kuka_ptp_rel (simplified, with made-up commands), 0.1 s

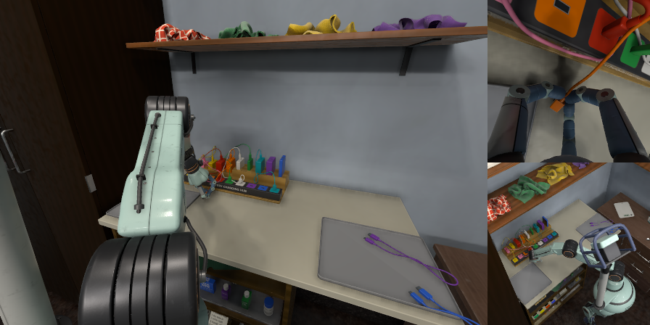R joints -34 58 68 -38 48 158, 602 293 18, 34 -26 -90, -20 -96 20, 4, tips 0 -14 132, 0 2 132, -12 7 132. Torso joints 309. Base. Camera -150 -185 551, 85 35 -40, 38 -93 0

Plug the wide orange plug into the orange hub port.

PTP_REL {A1 -0.01, A2 -0.31, A3 0.07, A4 0.13, A5 0.20, A6 -0.18}
GRIP(0.0)
